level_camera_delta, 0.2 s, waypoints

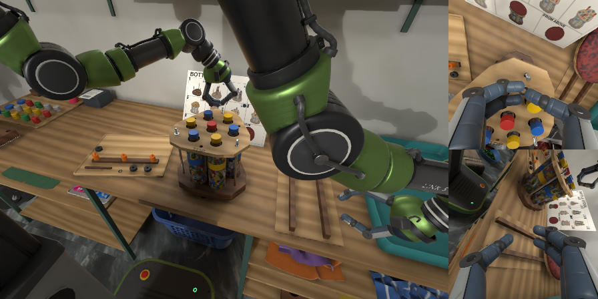R 302 426 290, -62 54 58, -3 -75 66, 32, tips 0 -25 145, 12 24 147, -12 24 147. L -14 347 663, 7 100 0, 100 -7 -1, 1, tips 0 11 129, 12 -7 131, -12 -8 131. Base. Camera 604, 0 64 77, 100 0 0

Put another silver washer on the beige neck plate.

R500500500500500500499t500500500i500500500m500500500 L505506508500500500499t500496497i500502499m500504498 B500500500
